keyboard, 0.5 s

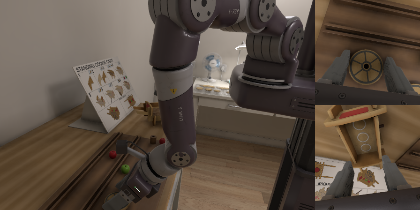R 28 294 970, -39 91 -14, 32 -1 -95, 53. L -76 402 433, -63 76 16, 25 0 97, 64. Base. Camera 432, 2 33 94, 100 -7 0

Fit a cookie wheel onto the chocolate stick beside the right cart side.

L> a27 r61 s7 k12 e10 j7 x4
